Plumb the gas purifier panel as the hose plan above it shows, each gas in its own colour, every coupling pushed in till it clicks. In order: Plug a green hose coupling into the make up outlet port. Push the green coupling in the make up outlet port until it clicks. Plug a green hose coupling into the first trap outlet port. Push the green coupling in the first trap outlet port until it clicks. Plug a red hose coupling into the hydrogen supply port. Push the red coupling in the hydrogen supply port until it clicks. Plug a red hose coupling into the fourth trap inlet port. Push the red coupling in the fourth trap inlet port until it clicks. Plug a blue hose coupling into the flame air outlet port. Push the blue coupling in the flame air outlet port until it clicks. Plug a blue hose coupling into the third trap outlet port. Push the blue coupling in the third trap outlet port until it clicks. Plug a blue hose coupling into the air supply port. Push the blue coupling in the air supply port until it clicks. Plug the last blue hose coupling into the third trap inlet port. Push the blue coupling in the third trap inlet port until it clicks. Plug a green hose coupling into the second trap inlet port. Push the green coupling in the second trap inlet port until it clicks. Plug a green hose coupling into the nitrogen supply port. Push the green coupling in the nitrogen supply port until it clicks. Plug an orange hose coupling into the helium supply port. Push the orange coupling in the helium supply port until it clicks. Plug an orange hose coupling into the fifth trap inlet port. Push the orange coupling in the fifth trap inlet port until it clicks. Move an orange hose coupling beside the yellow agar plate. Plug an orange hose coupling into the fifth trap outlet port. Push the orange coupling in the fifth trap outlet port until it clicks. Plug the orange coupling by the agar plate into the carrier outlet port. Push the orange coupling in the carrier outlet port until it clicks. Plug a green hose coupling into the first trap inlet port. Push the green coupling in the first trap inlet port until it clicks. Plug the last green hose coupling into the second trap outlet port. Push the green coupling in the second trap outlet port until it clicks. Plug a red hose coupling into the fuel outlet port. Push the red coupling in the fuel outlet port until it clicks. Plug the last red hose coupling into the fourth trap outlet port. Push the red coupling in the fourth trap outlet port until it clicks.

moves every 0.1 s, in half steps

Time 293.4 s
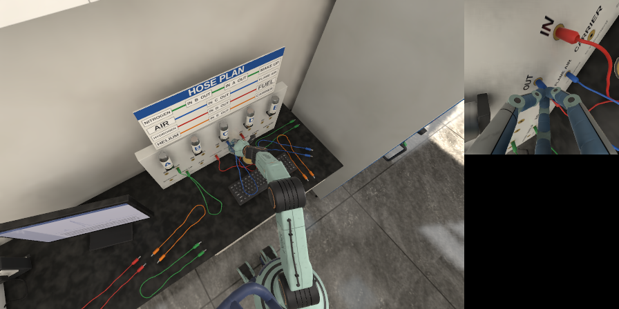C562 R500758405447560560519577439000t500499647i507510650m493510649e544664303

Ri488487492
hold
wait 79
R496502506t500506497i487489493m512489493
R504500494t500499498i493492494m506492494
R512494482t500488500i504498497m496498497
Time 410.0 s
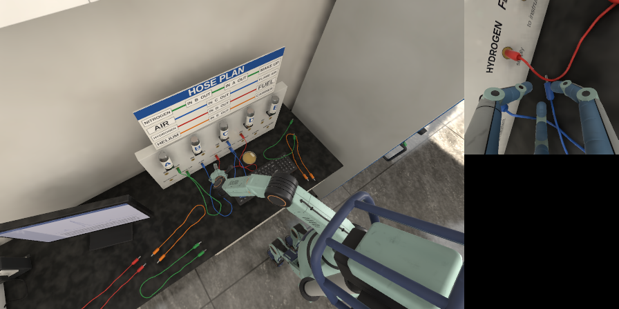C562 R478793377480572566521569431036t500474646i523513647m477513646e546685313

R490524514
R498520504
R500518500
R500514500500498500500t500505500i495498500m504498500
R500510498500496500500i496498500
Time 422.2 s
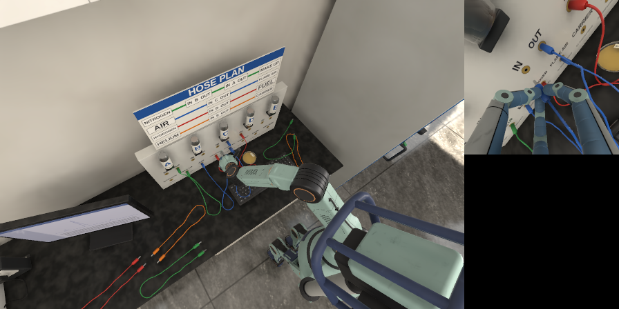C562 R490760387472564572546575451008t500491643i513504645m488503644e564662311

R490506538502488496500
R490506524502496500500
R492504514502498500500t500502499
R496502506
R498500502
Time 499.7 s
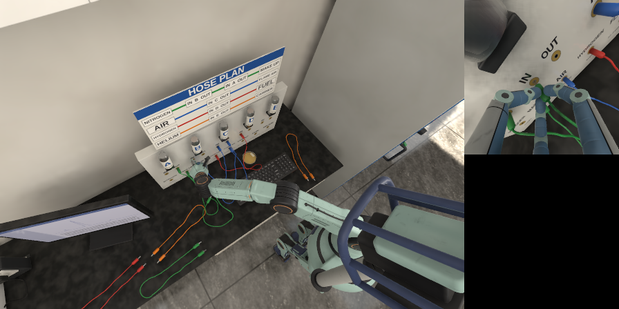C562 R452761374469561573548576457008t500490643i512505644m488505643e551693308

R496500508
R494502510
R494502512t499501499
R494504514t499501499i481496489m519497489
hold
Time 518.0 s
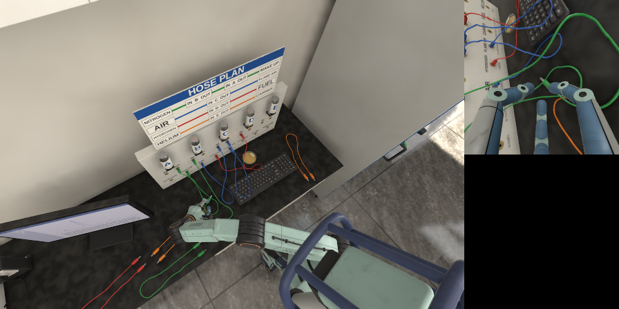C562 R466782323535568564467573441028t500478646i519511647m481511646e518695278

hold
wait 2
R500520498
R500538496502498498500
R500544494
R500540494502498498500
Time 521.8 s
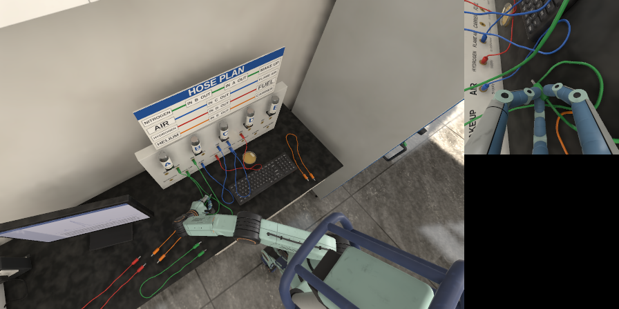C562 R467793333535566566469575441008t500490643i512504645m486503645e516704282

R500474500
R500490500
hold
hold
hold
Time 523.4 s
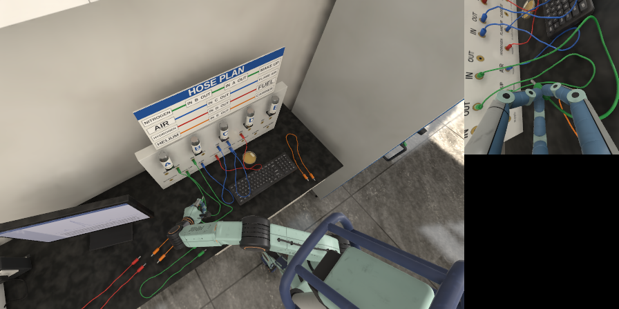C562 R460773322522566572481575437004t500493642i511502644m488502644e520687275

R498500498500496500500
hold
R500500500t500498501i492500496m508500497
Rt500492504i499504501m501504501
R500500500t500493503i498503500m502504500
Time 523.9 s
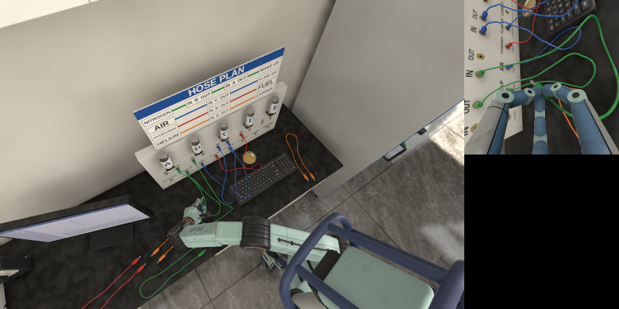C562 R460773322521566572482575437007t500489644i511504645m488504645e521687275

Rt500500499i492499496m508499496
Rt500508495i487494492m513494492
Rt500508496
Ri487496493
hold
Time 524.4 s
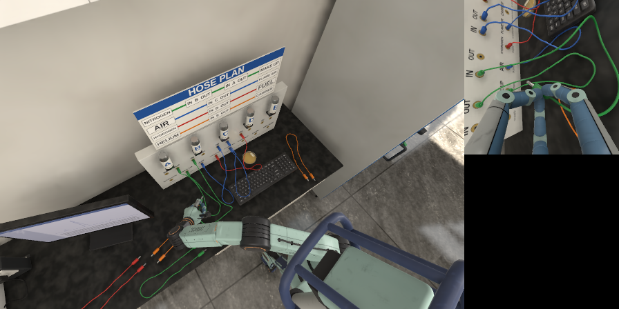C562 R460773322521566572481575437004t500494641i511502644m488502644e521687275

Ri488497493m512497493
R508494484t500498500i491499495m509499495
R516486464t500491503i499503499m501503499
R510474440t500486505i507508502m494507502
R494464424t500487505i508509503m492508503
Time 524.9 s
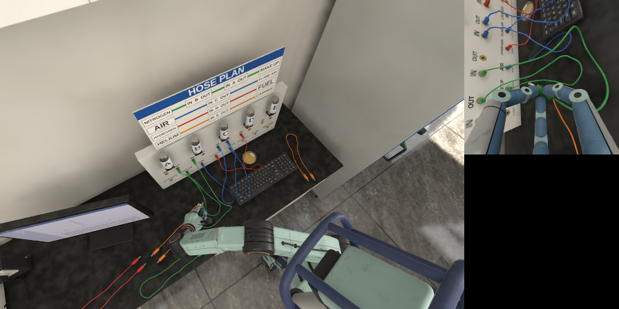C562 R462770315521566572482575437011t500486644i512505644m488505644e522683271

R464462430i508507503m492507503
R434464444m496503502
R430474464t500499500i501501500m499501500
R440482478
R460490488
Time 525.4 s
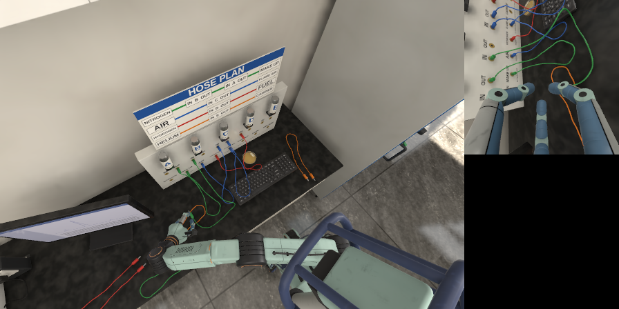C562 R448761301522566572482575436028t500478647i519511647m481511646e517694263

R476496496
R488498500
R494498500
hold
hold
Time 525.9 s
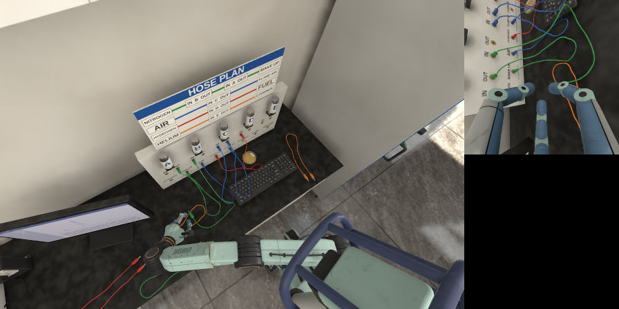C562 R444760301522566572482575437027t500478647i519511646m481511646e515699261

hold
hold
hold
R500502500500492500500
R504504500500484500500
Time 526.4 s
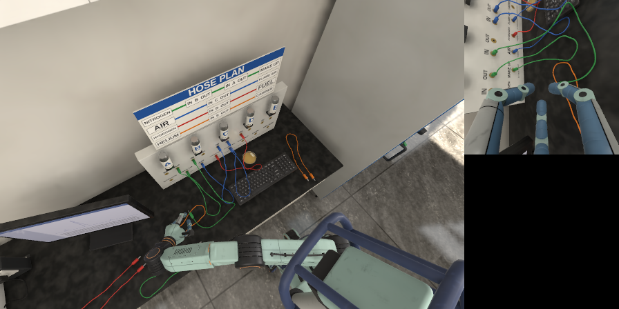C562 R444761301520566573483575436027t500478647i519511646m481511646e515698262

R510508502500476500500
R514512502500468500500
R516516504500466500500
R518520504498468500500
R520526506498468500500
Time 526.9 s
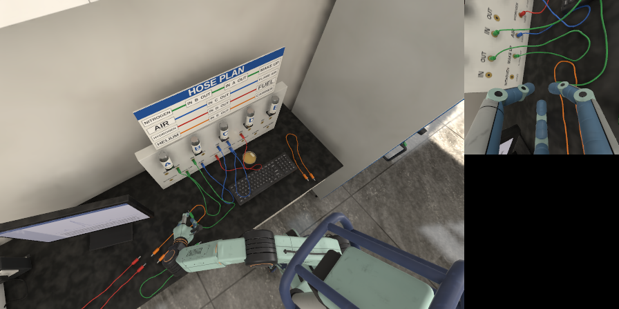C562 R448765302497566575503575434027t500478647i519511646m481511646e523681263

R522528506498466500500
R522530506498466500500
R520534508500468500500
R518538510500468500500
R518542510498466500500
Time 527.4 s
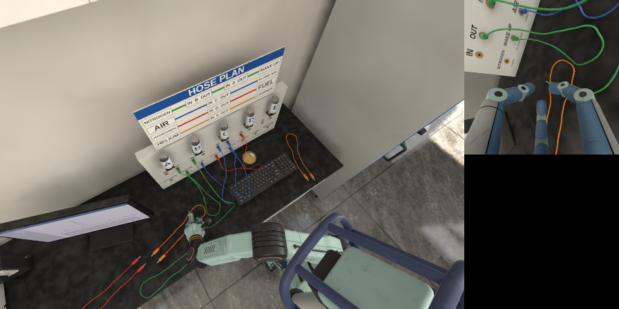C562 R452774304475566571522576438027t500478647i519511646m481511646e528672267

R516544510498466500500
R514550512500468500500
R508552512500472500500
R504552510498478500500
R500542508498486500500
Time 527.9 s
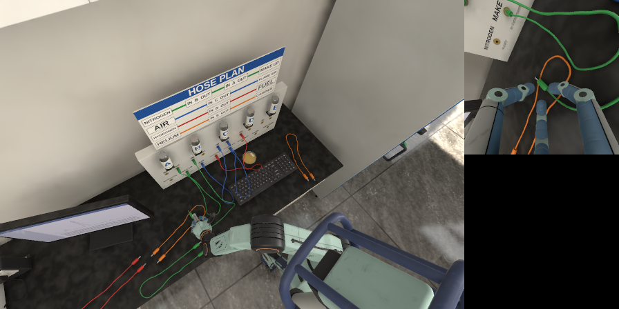C562 R454789306456566561539575446027t500478647i519511646m481511646e528673273

R498528506
R498516502500498500500
R498506502500498500500
R500502502
hold
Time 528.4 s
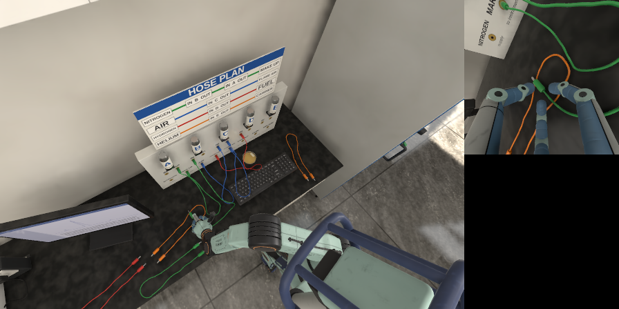C562 R454792307455566560540575447027t500478647i519511646m481511646e527676274

hold
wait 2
R484506508
R468514518
R462518522
R466516520
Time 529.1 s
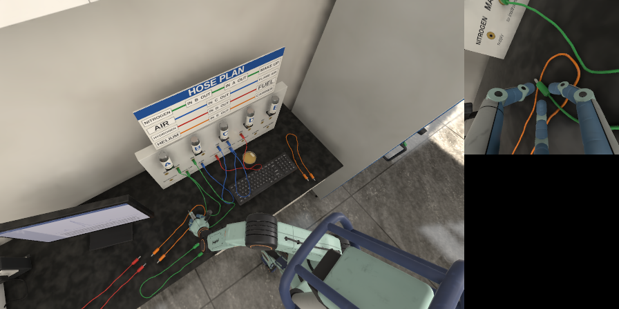C562 R448794310455566560540575447027t500478647i519511646m481511646e524680276

R480518510
R494520502
R500520500
R500514500t500503500i497499500m503499500
R500510500t500503499i496498499m504498499
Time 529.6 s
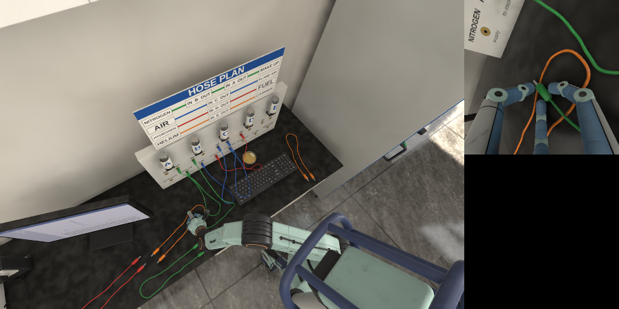C562 R446798312455566560540575447026t500479647i518509646m482509646e522685277

R500510500t500507497i492496497m508497497
R500510502t500510496i488495495m512495495
R500508502t500509496i489496495m511496495
R500506500t500506498i490497496
R500506500i490498496
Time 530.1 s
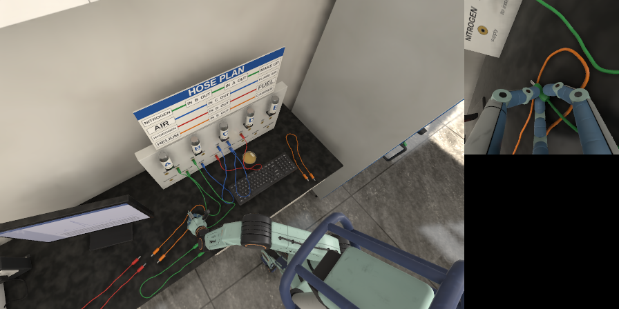C562 R446800312455566560540575447010t500488643i513504644m487504643e521686277

R500508500m509499496
Ri490499496
R500508502
Ri490500496
R500500502
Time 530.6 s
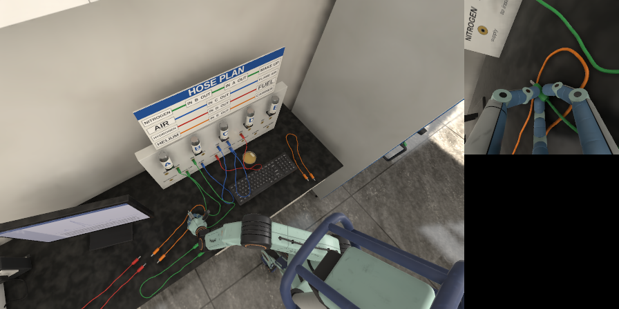C562 R446800312455566560540575447010t500488643i513503644m487503643e521686277

R498492502
R498478500
R500466500m510499496
R502462500
R500462500i490498495
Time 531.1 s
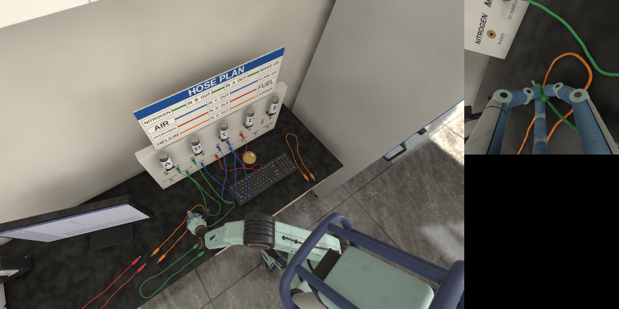C562 R446794312455566560540575447009t500489643i513504644m487504644e524681277

R500474500
R500488500m511498495
hold
hold
R498478502i488497494m512498494
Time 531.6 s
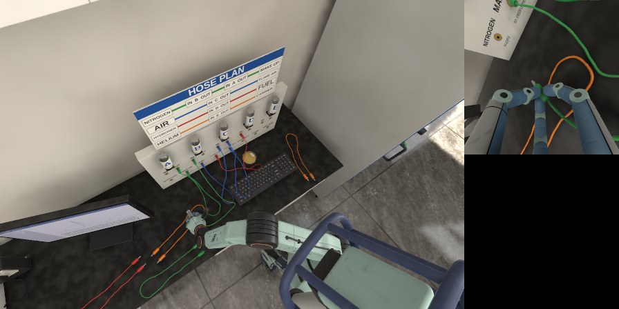C562 R446790312455566560540575447009t500489643i513504644m487504644e525679276

R496454506t500503499i487497494m513497494
R486436520500502502500
R474430536502506502500
R462446554502508500500i487497493m514497494
R454468568502508500500
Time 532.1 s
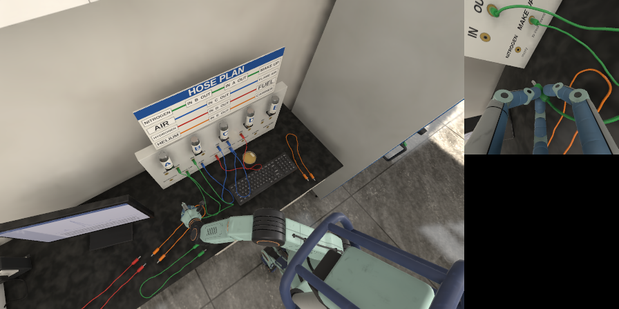C562 R441775319457565562537576446008t500490643i513504644m487504644e529673279

R448492576
R448508578502504502500t500502499i486497493
R450524576502506502500m514498493
R452534570502506502500
R460540560
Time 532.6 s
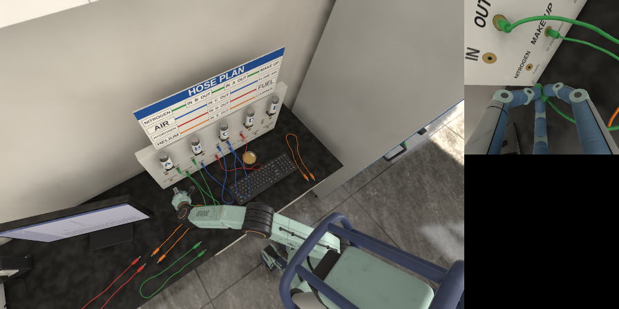C562 R427778340460565565534576445008t500490643i513504644m487505644e523689287

R468538548
R478528534
R488518520i486498493
R494512510
R496506504t500501499
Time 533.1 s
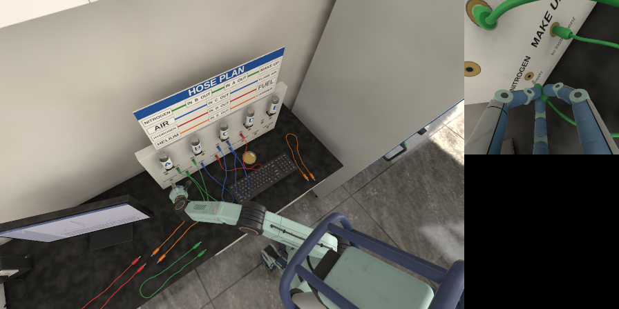C562 R422784349460564565534577445008t500490643i513505644m487505644e519700290

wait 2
R500500500
Rm515498493
hold
Ri485498493
Rt500501500
Rm515498492
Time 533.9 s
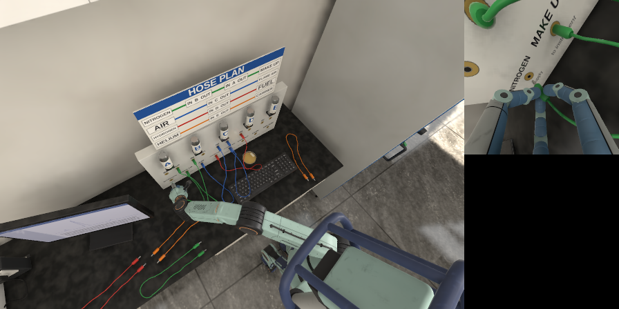C562 R421785349460564565534577446009t500490643i513505644m487505644e519700290

R500500502
R496500506498502500500i485498492
R492500512
R492500512
R492500510
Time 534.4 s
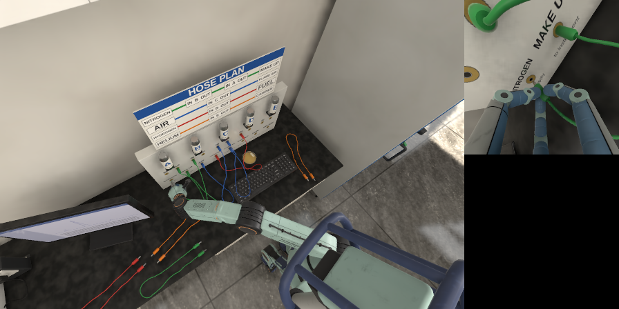C562 R420785351460565565533576444008t500490643i513505644m488505644e519703291

R494500508
R496500506
R498500506
R498500504
hold
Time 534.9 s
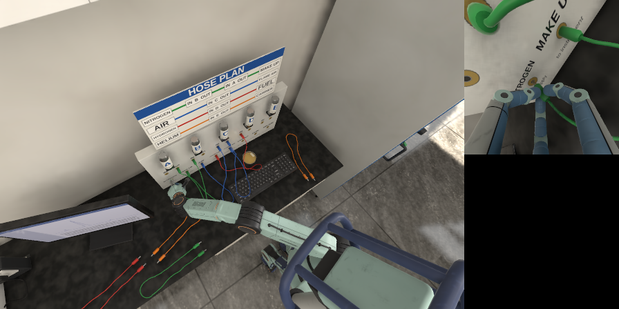C562 R419785352460565565533576444008t500490643i513505644m488505644e519705292

Rt499500500
Ri484498492m516498492
hold
Rt500502499i482498490m517497490
R498500502t500503499i481497490m519497490
R498500504i481497489m519496489
R496502508
R494502510t500502499
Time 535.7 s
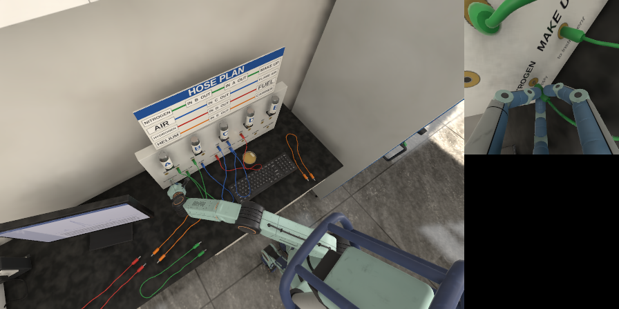C562 R419785353460565565533576445008t500491643i512505644m488505644e518706292

R494502512i481496489
R494502512500500498500m519496489
R494502512i481496490
hold
hold
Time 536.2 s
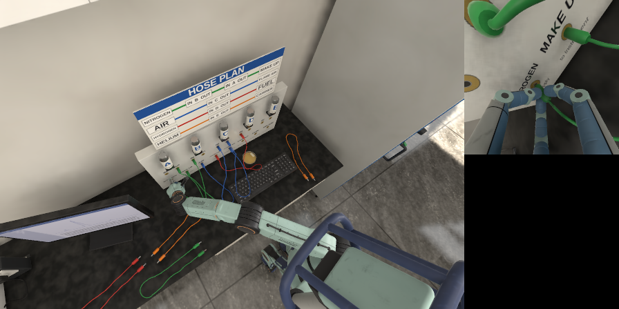C562 R418785354461565565534576444008t500492642i512506644m488506644e518708292

hold
R500502502t500501500i486495493m514495493
R502502498t500501500i495499498m505499498
R502502496t500499500i501501500m499501500
R504500494t500499500
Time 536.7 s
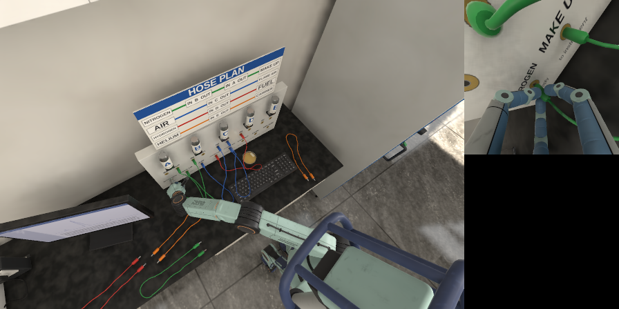C562 R418785354461565565534576445010t500491643i514506644m487506644e518707292

R512498480
R518494468
R514494476t500498500
Rt500494502i502502501m499501501
Rt500492503i503502502m497502502
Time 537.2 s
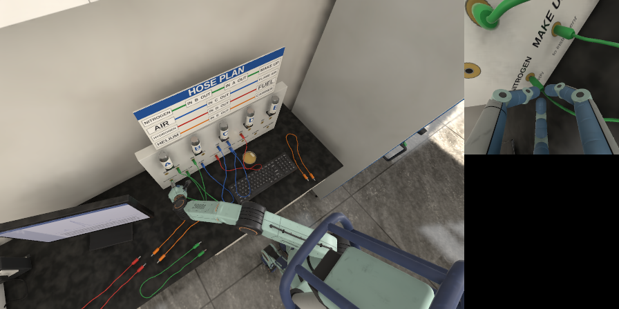C562 R421784349461565565534576445014t500487644i514507644m486507644e519701290

Rt500498504i500501503m500501503
Rt500500502i499500502
Rt500503501i497499501m503499501
Rt500505500i495498500m504498500
Ri495497500m505498500
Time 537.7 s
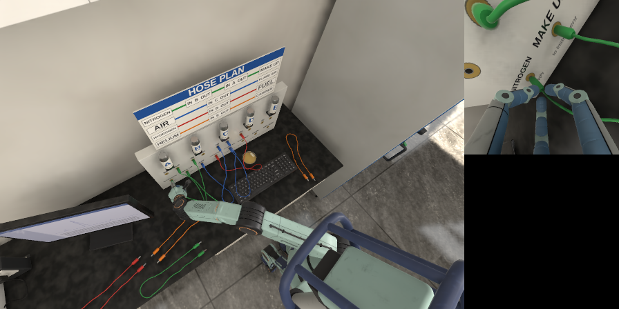C562 R421784349461565565534576444011t500488647i512507647m487507647e519701290

Rt500505500i495497500m505498500
Rt500505500i495497500m505497500
Rt500505500i495497500m505497500
Rt500505500i495497500m505497500
Rt500505500i494497499m505497499
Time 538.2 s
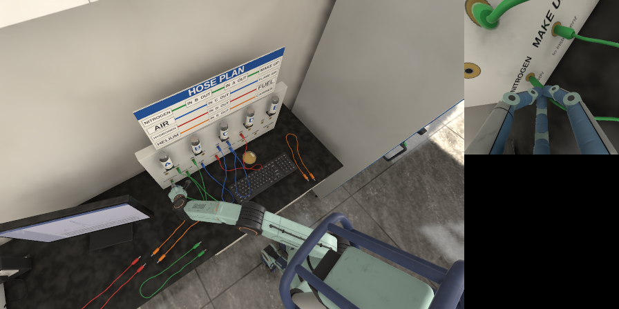C562 R421784349461565565534576444000t500493647i508505648m493505648e519701290

Rt500506500i493496499m506496499
R494498508t500507499i493495498m507495498
R490496516t500506497i492495496m508495496
R488494520t500513493i484490490m515490491
R488494520t500511494i487490492m512491492
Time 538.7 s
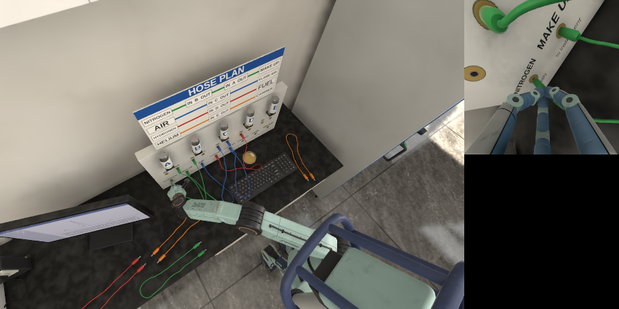C562 R420783351461565565534576444000t500497647i506508650m494507649e519703291

R486496524
R484496528t500508496
R486498528
R486500528
hold
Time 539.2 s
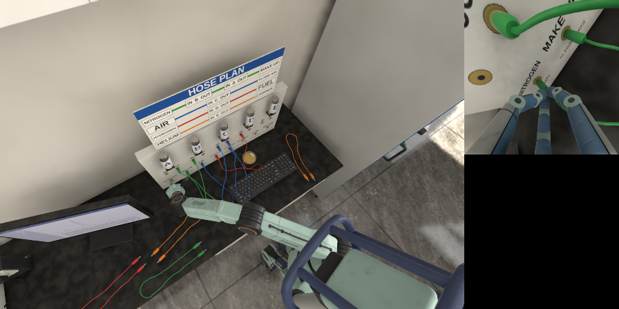C562 R418782352461566564535575443005t500502645i509512651m491511650e519705292

hold
Rt500503498
Ri483486490m516487491
Rt500502499i488492493m512492494
Ri488494493m511493494
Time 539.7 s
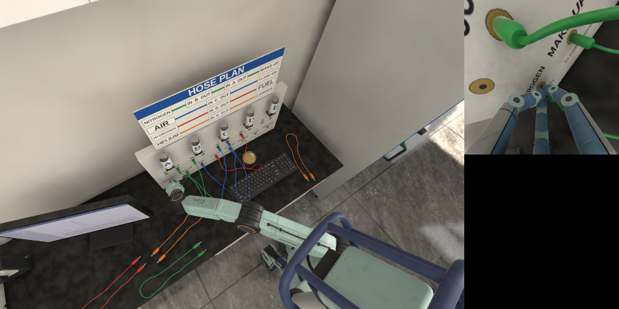C562 R417782355461565565534576444000t500499646i509505650m491505650e518707293

Rm511494494
R502502498t500502498i489495494
R506498492t500495499i495498495m504498495
R510492484t500485500i505504497m495504497
R514486476t500479500i511508497m489507497
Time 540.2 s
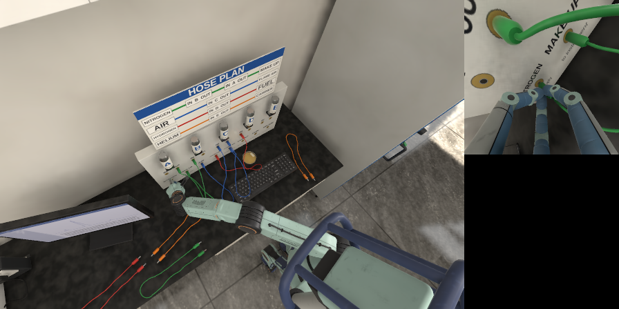C562 R419781353461565565534576445005t500491646i510506648m490506647e519704292

R516482474t500481501i511508499m489507499
R516478474t500490500i509505500
R514474476i504502500
R512470480t500500501
R510470484
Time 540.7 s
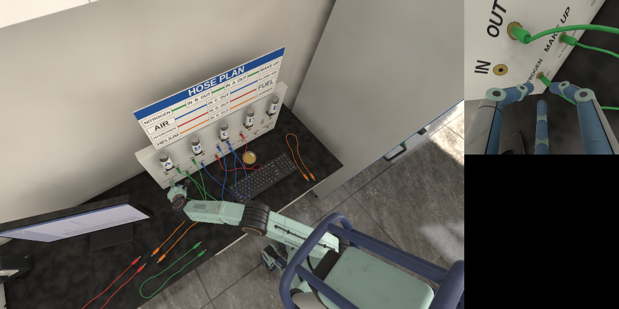C562 R422775347460565565534576445031t500477646i520512647m480512647e521693289

R506480492m500499500
Rt500501500i499499500m501499500
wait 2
Rt500501499i498499499m502499499
Rt500506498i493496497m508495497
R502500498t500501500i498499499m502499499
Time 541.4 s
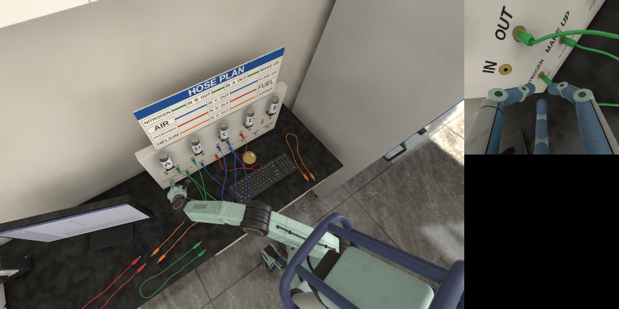C562 R423772346461565565534576444021t500481645i516509645m484509646e522690288

R502500496t500506498i492495496m508495496
R502506496t500499501i502501501m497502501
R496526506
R490548516
R488558522m498501501
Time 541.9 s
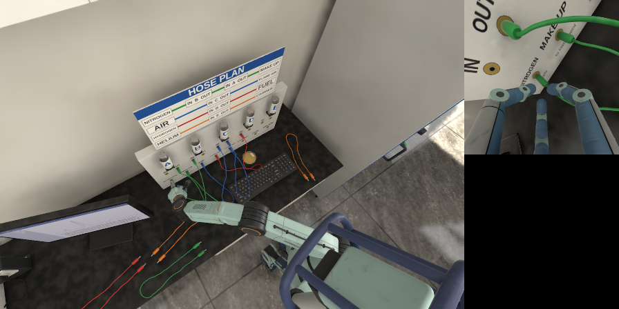C562 R422779347461565565534576444023t500481646i517510646m483510646e521695289

R488552520
R494530510t500499500
R498510502
hold
Rt500504500i497498500m504498500
